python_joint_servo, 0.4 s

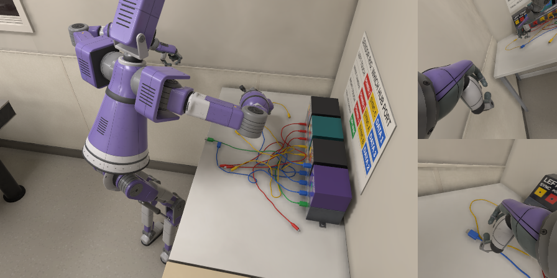R joints 85 68 -86 106 -144 47 -87, 536 -291 48, 14 29 -95, 90 -44 0, 14, tips 17 26 106, 17 67 107, 6 43 74, -10 41 66. L joints 105 81 -89 133 70 -41 22, 428 188 188, 14 -12 -98, -77 60 -19, 7, tips 17 -31 106, 18 -63 108, 6 -43 74, -10 -40 66. Torso joints 468. Base. Camera -531 -922 1041, 53 49 -69, 66 -75 -3
right.servo_j([1.476, 1.181, -1.505, 1.847, -2.506, 0.817, -1.526])
right.gripper.move(0.014)
right.move_thumb(0.017, 0.026, 0.106)
right.move_index(0.017, 0.067, 0.107)
right.move_middle(0.006, 0.043, 0.074)
right.move_ring(-0.010, 0.041, 0.066)
left.servo_j([1.835, 1.413, -1.551, 2.321, 1.228, -0.716, 0.378])
left.gripper.move(0.007)
left.move_thumb(0.017, -0.031, 0.106)
left.move_index(0.018, -0.063, 0.108)
left.move_middle(0.006, -0.043, 0.074)
left.move_ring(-0.010, -0.040, 0.066)
torso.move(0.468)
base.move(0.000, 0.000, 0.000)

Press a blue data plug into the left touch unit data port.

right.servo_j([1.463, 1.138, -1.516, 1.805, -2.510, 0.770, -1.566])
left.move_middle(0.006, -0.044, 0.075)
